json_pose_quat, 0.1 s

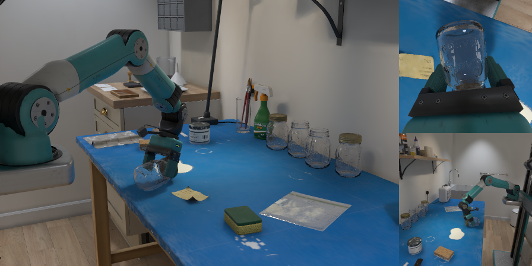R 616 179 46, -41 -22 -89, -49 87 0, 78. Camera 156 -1118 512, 41 88 -25, 91 -42 -1
{"arm": {"position": [0.616, 0.179, 0.046], "rotation": [0.231, 0.244, -0.940, 0.060], "gripper": 0.078}}

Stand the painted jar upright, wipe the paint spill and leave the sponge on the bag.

{"arm": {"position": [0.617, 0.179, 0.047], "gripper": 0.068}}
